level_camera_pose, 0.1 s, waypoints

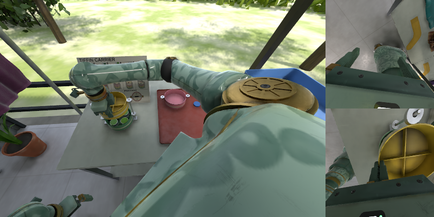R -245 417 295, -1 100 0, -22 0 98, 3. L -357 616 -58, 0 100 0, 65 0 76, 110. Base. Head -50 52. Camera 1385, 0 78 62, 100 0 0
R439604324499600500478500598003 L411654235500600500565500576110 B500500500 E500500

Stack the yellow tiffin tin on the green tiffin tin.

R439605324499600501478499598000
